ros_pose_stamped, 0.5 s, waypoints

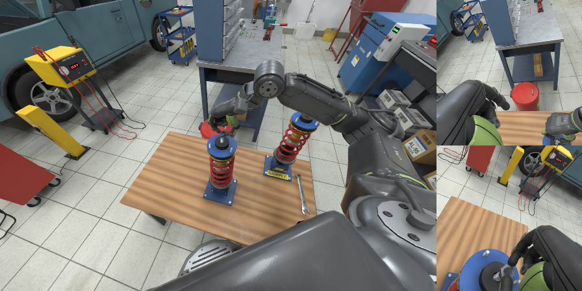R 420 -159 1060, -11 6 -99, 78 63 -4, 7, tips 18 31 107, 18 61 108, 6 44 66, -10 42 58, -21 41 53. L 405 -36 1402, -8 -36 -93, -98 20 0, 44, tips 15 -6 124, 15 -87 126, 6 -43 74, -10 -40 66, -22 -39 60. Base. Camera 96 -27 1423, 60 -22 -77, -34 -94 0
right_pose: {position: {x: 0.4204, y: -0.1585, z: 1.0599}, orientation: {x: -0.430, y: -0.901, z: -0.004, w: 0.061}}
right_gripper: {position: 0.0066}
right_thumb: {thumb_x: 0.0181, thumb_y: 0.0309, thumb_z: 0.1072}
right_index: {index_x: 0.0183, index_y: 0.0605, index_z: 0.1078}
right_middle: {middle_x: 0.0065, middle_y: 0.0444, middle_z: 0.0661}
right_ring: {ring_x: -0.0099, ring_y: 0.0419, ring_z: 0.0581}
right_little: {little_x: -0.0213, little_y: 0.0405, little_z: 0.0527}
left_pose: {position: {x: 0.4050, y: -0.0355, z: 1.4025}, orientation: {x: 0.620, y: -0.761, z: 0.118, w: 0.148}}
left_gripper: {position: 0.0443}
left_thumb: {thumb_x: 0.0151, thumb_y: -0.0060, thumb_z: 0.1245}
left_index: {index_x: 0.0148, index_y: -0.0873, index_z: 0.1255}
left_middle: {middle_x: 0.0062, middle_y: -0.0433, middle_z: 0.0739}
left_ring: {ring_x: -0.0101, ring_y: -0.0404, ring_z: 0.0658}
left_little: {little_x: -0.0216, little_y: -0.0390, little_z: 0.0595}
base: {forward: 0.0000, left: 0.0000, turn_left: 0.000}

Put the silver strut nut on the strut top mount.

right_pose: {position: {x: 0.4201, y: -0.1581, z: 1.0582}, orientation: {x: -0.428, y: -0.898, z: -0.007, w: 0.101}}
right_gripper: {position: 0.0027}
right_thumb: {thumb_x: 0.0185, thumb_y: 0.0322, thumb_z: 0.1058}
right_index: {index_x: 0.0190, index_y: 0.0567, index_z: 0.1059}
right_middle: {middle_x: 0.0065, middle_y: 0.0444, middle_z: 0.0662}
right_ring: {ring_x: -0.0100, ring_y: 0.0424, ring_z: 0.0575}
right_little: {little_x: -0.0210, little_y: 0.0410, little_z: 0.0523}
left_pose: {position: {x: 0.4048, y: -0.0355, z: 1.4026}, orientation: {x: 0.620, y: -0.761, z: 0.118, w: 0.148}}
left_gripper: {position: 0.0446}
left_thumb: {thumb_x: 0.0144, thumb_y: -0.0059, thumb_z: 0.1245}
left_middle: {middle_x: 0.0062, middle_y: -0.0430, middle_z: 0.0738}
left_ring: {ring_x: -0.0101, ring_y: -0.0403, ring_z: 0.0649}
left_little: {little_x: -0.0214, little_y: -0.0389, little_z: 0.0596}
base: {forward: 0.0001, left: 0.0000, turn_left: 0.001}
